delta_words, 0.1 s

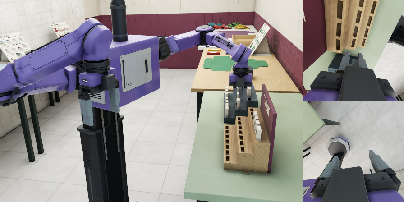R -149 318 785, 0 100 0, -58 0 -81, 94. L 376 488 1306, 1 100 -1, -98 1 22, 26. Base. Camera 648, -1 34 94, 100 4 0

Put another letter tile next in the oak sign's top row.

R right 0 tipaway 0 L left 8 down 23 away 65 tipaway 0
